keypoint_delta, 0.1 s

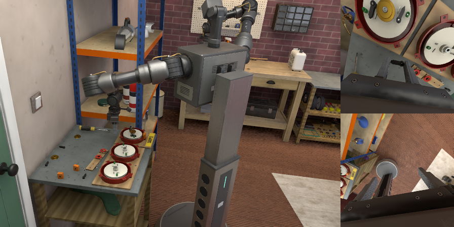R 282 497 1942, 0 100 0, 77 0 63, 110. L -272 855 1473, 0 100 0, 14 0 -99, 36. Base. Camera 949, 3 44 90, 100 -7 0

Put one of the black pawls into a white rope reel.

R500500500 L519496475518499509483500488 B500500500
